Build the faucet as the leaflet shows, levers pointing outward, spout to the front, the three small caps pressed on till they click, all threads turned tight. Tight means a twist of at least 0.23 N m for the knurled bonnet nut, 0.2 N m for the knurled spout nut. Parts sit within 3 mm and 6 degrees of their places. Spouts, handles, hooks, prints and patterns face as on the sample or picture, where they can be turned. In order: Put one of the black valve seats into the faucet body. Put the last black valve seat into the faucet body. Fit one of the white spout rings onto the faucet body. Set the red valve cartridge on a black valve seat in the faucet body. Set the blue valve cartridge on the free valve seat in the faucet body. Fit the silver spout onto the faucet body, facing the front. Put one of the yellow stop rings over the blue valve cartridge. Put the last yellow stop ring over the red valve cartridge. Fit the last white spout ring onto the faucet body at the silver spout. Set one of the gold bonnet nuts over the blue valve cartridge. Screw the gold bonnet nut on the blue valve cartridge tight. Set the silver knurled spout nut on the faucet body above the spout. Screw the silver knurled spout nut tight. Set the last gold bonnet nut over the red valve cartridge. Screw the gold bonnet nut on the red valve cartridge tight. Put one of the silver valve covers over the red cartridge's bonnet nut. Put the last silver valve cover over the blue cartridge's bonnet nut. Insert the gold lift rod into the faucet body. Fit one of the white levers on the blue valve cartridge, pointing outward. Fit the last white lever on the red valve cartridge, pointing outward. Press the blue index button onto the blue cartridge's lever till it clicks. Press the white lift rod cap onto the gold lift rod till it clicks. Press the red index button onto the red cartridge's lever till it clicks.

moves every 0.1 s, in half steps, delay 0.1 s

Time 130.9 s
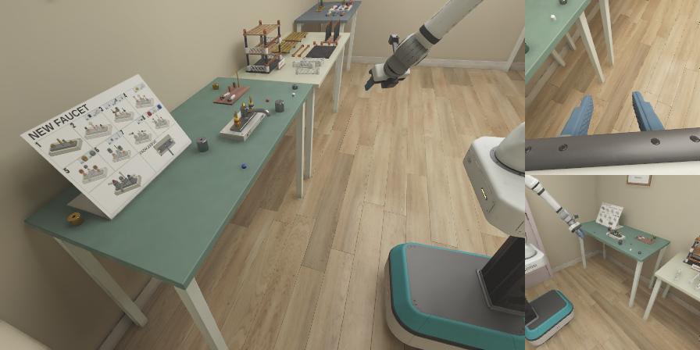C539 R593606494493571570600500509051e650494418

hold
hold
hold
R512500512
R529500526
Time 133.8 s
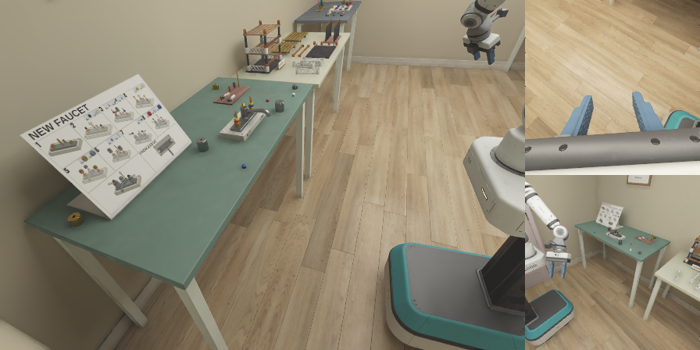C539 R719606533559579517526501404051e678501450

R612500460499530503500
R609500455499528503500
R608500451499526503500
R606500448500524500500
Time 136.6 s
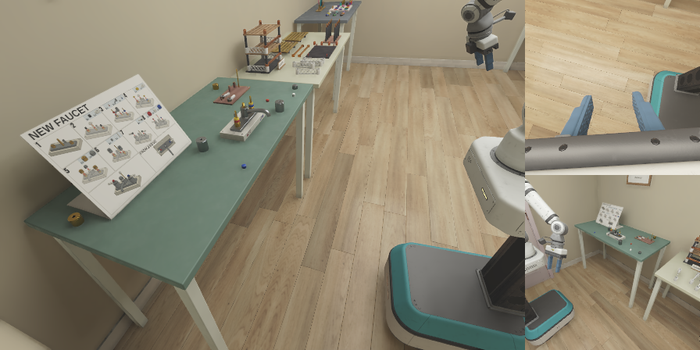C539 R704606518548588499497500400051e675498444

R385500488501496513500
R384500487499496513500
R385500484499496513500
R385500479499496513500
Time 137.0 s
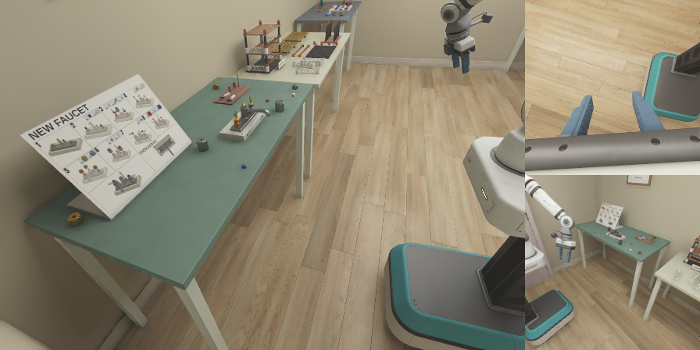C539 R683606516542591500499500400051e668497441

R387500474501496513500
R388500472499494513500
R387500470499494512500
R388500465499496512500
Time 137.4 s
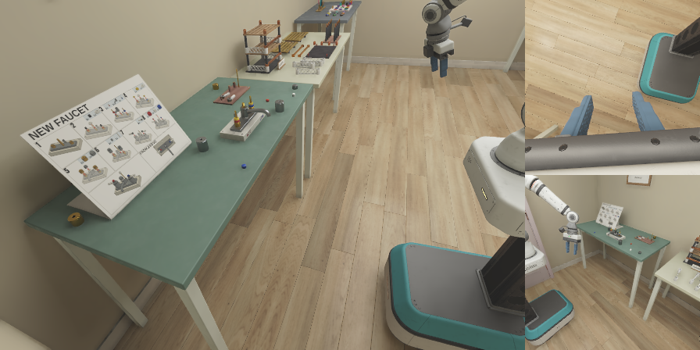C539 R657606511534594501503500400051e662496437

R390500462499496513500
R391498459499496513500
R392498456499496512500
R393500454499496512500
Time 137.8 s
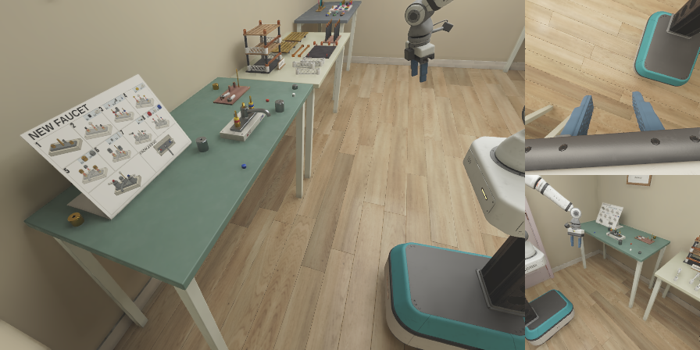C539 R637606504527596502506500400051e657496434

R396500450499496512500
R399500447499496512500
R397500443499496512500
R399500442498496510500
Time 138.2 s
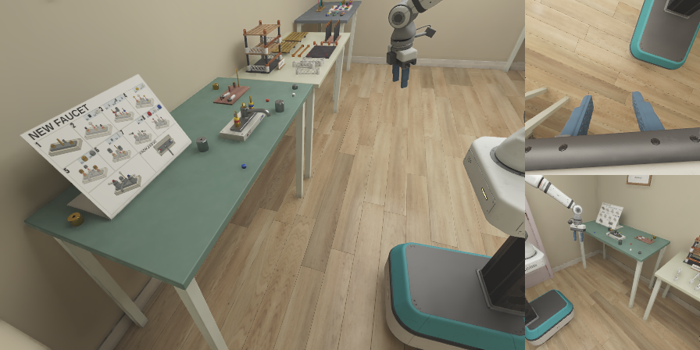C539 R613606492519598502509500400051e651496431

R402498439498496510500
R403498436500496509500
R407498435500498509500
R408500432499498507500
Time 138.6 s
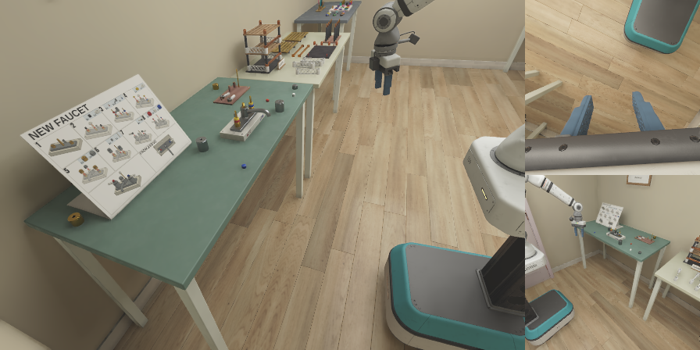C539 R593606480513599502512500401051e645497427

R410500431499498507500
R417500432498498505500
R429500440
R449500455
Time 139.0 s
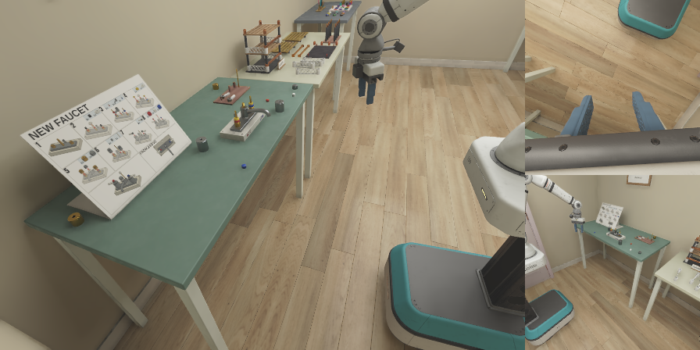C539 R577606467510600502513501401051e638498424

R464500470
R483500486
hold
R500500500
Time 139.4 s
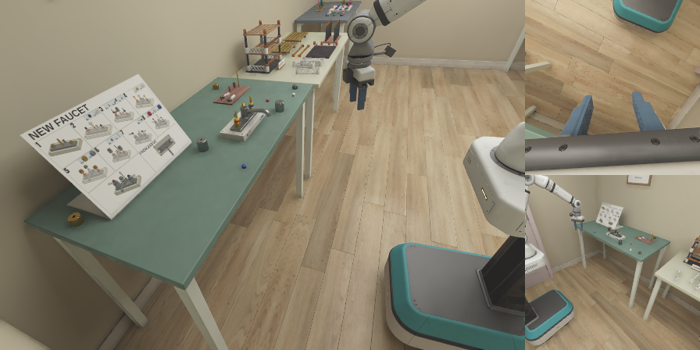C539 R567606459509600501513500401051e634500422

hold
hold
B502500500
B505500500
B509500500
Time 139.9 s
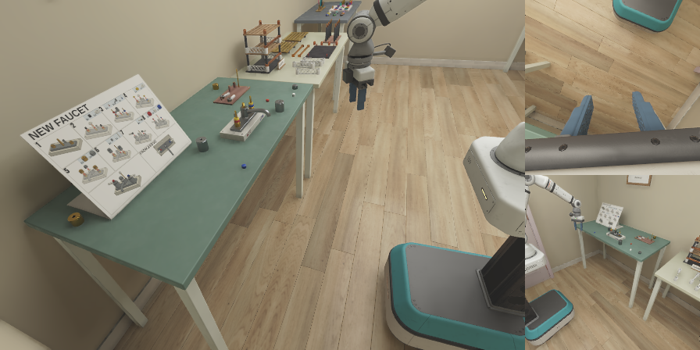C539 R567606459509600501513500401051e634500422

B514500500
B518500500
B521500499
B525500499
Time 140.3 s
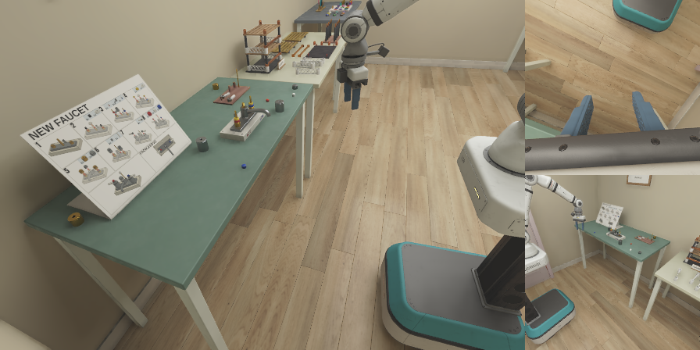C539 R561606460509600501513500401051e629500424

B529500499
B532500499
B536500499
B539500498
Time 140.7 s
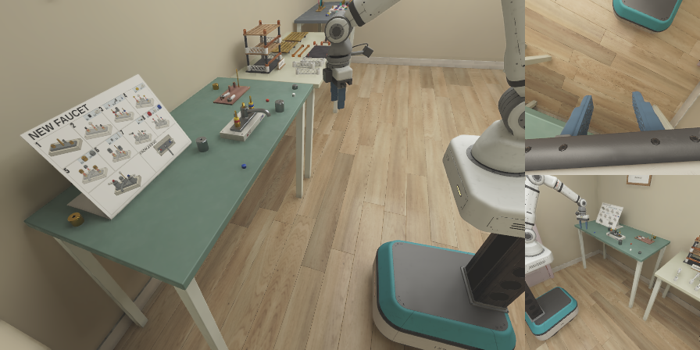C539 R550606464509600501513500401051e618500427

B542500498
B544500498
B547500498
B549500497
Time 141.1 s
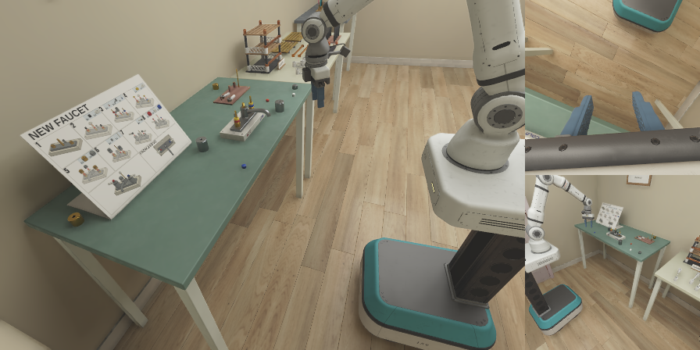C539 R534606469509600501513500401051e602500432

B551499497
B552499497
B554499498
B555499499
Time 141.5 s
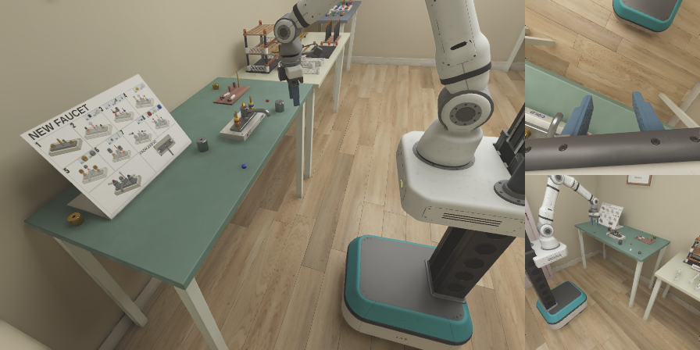C539 R515606475509600501513500401051e582500439

B556499499
B556499500
B556499501
B556499502
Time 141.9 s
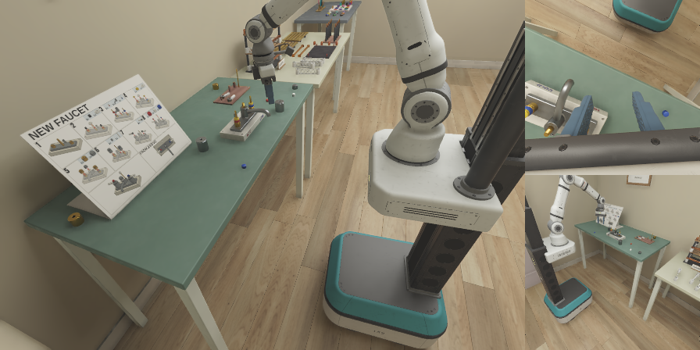C539 R493606483509600501512500401051e561500446

B556499502
B555499502
B554499501
B552499501
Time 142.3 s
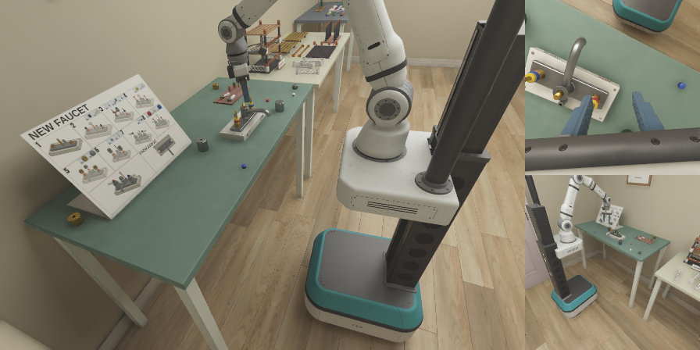C539 R472606490509600501512500401051e539500453

B551499502
B549499502
B547499502
B544499502
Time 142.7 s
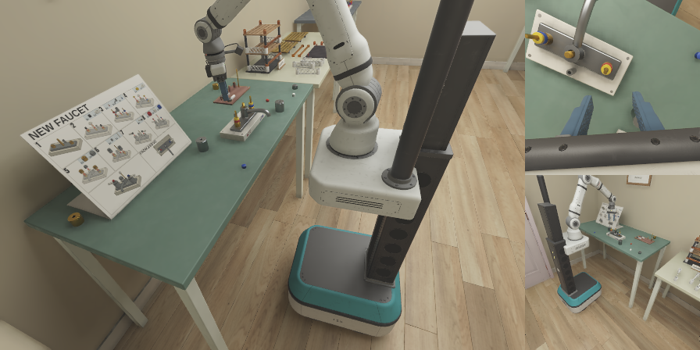C539 R452606497509600501512500401051e519500460

B541499502
B538499502
B535499503
B532499504
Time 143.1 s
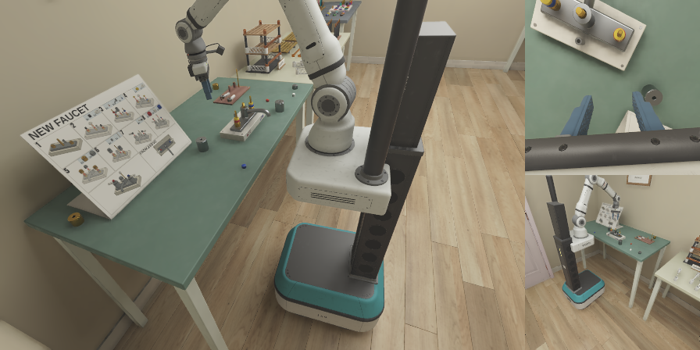C539 R436606503509600501511500401051e503500465

B529499504
B525499505
B521499505
B517499505
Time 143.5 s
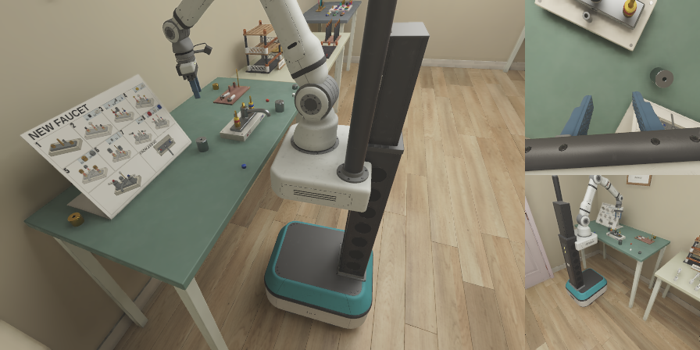C539 R426606507509600501511500401051e491500469

B513499505
B509499505
B505499505
hold
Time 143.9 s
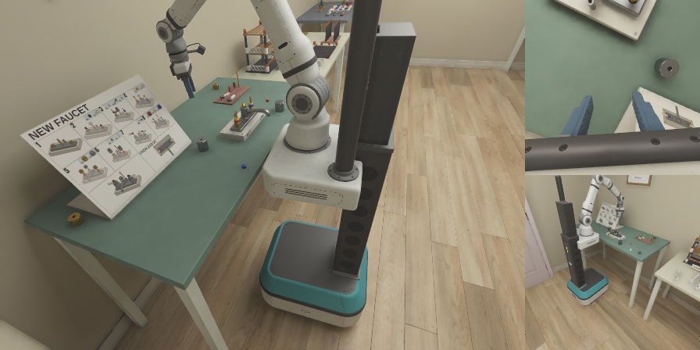C539 R419606509509600501511500401051e486500471

hold
hold
hold
hold
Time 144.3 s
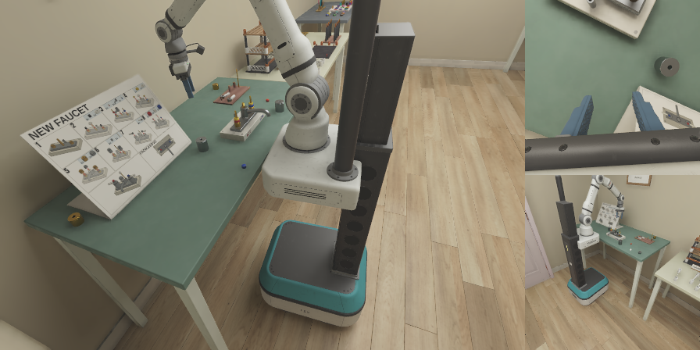C539 R419606509509600501511500401051e486500471

R499484498 B500500500
R497466497
R484442490501498502500
R470428478499496503497
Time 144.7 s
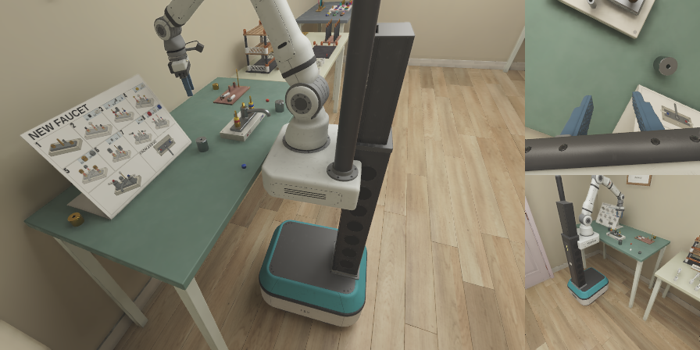C539 R418604509509600501511500401051e487499470

R454422466499494503500
R441428457500492504500
R429436451498492505492
R423444447499490507485
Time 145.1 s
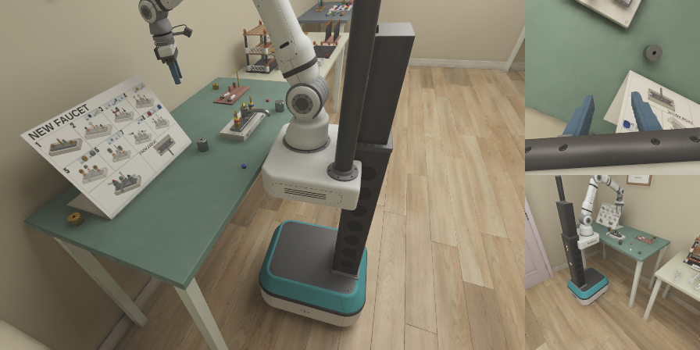C539 R410588503506600501515500401048e487498467

R418452445499490507500
R417458443499490507493
R416462441497490508500
R414466440497488508494
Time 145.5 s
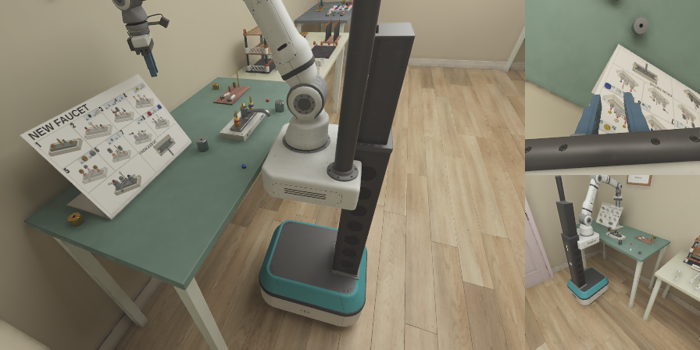C539 R395578493502600501521501402029e480501464

R413472438497488508500
R411476439496488506500
R411480439498490505500
R411484439499490507500
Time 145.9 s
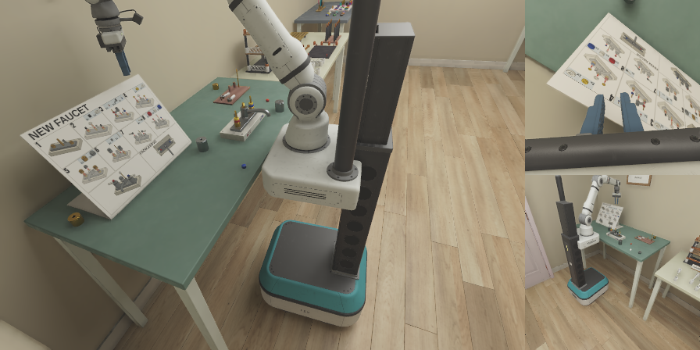C539 R375571479497600499530500405020e469507462

R412490437499492507500
R413496438498494505500
R420510444497494503500
R430520453497496503500
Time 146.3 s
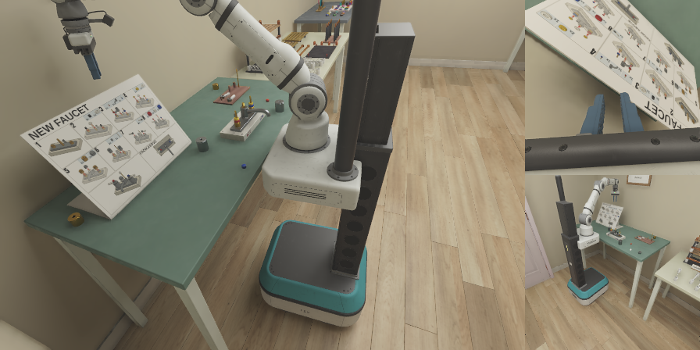C539 R359569468494600498535500406020e454519458

R455524468499498503500
R477524484
R491516495
hold
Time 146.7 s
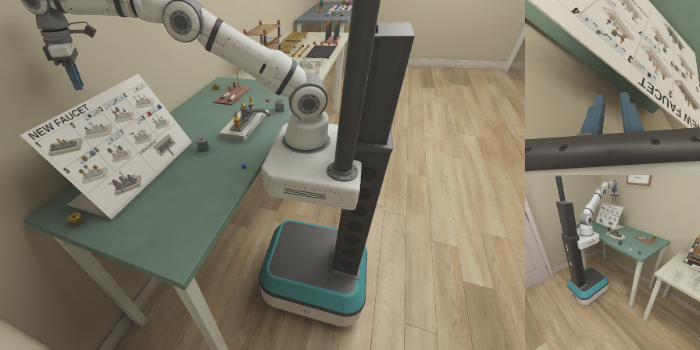C539 R347574459492600497537500407020e443531455

hold
hold
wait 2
R506484504
R514468511
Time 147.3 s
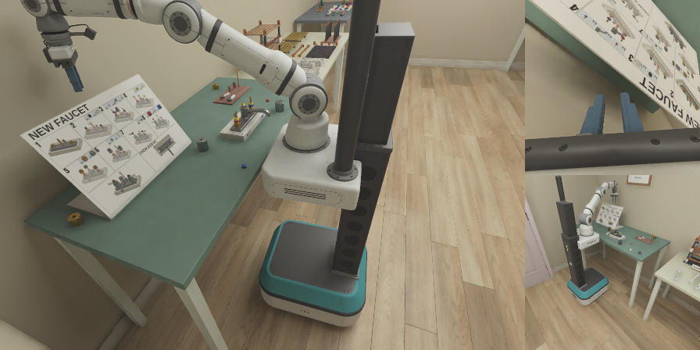C539 R346575459492600497537500407020e443532455

R534454531500498500500
R554454550499496498500
R570458567501494497500
R577466573503490497500
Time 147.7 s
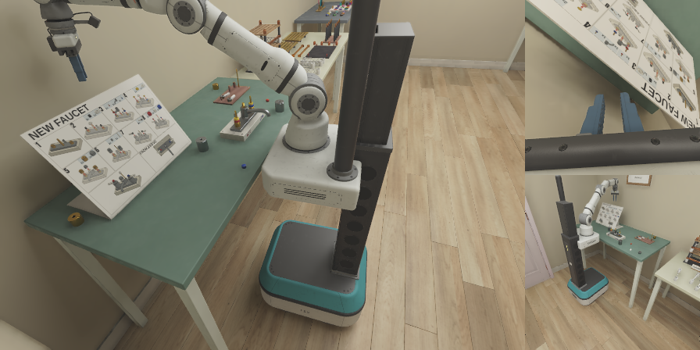C539 R352567464493600497539500408020e449525458

R580474576503488497500
R584478578502488495500
R585482580502488495500
R582484579502486495500
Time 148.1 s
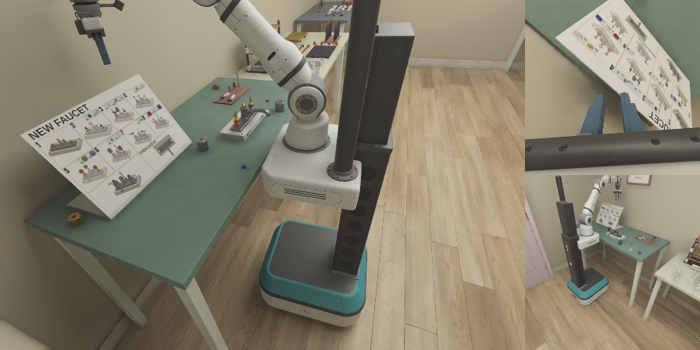C539 R366562478494600497545500410020e463512463

R581488577504484494500
R582490579504484494497
R583492581504484494500
R583492581505484496500
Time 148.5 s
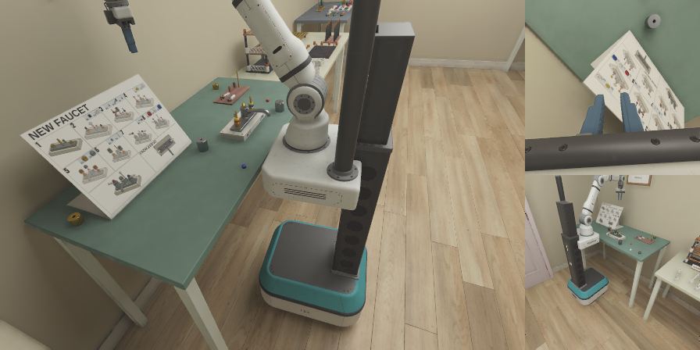C539 R383559494498600499554500416020e475504467

R585494580506484495500
R584494578506482493500
R582496579506482493500
R583498581504482494500
